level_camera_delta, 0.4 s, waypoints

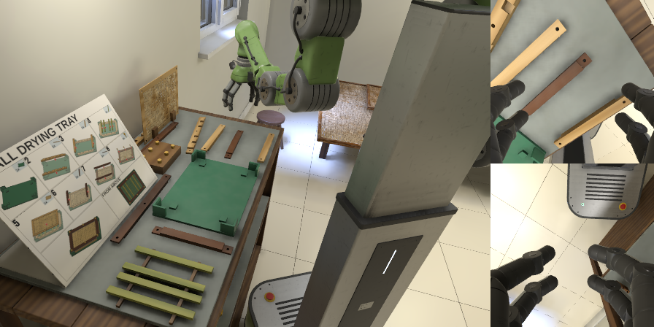R 514 539 949, 0 100 0, -94 0 -35, 33, tips 18 -25 147, 18 24 147, -18 24 147, -18 -24 147. L 33 504 1153, 0 100 0, 83 0 56, 101, tips 18 59 147, 18 -57 147, -18 -57 147, -18 57 147. Base. Camera 665, 5 56 83, 100 -10 0

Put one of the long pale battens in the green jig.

R500500500500500500499t500500499i500500500m500500500r500500500 L475515508501442501474t500489500i500518500m500518500r500482500 B500500500
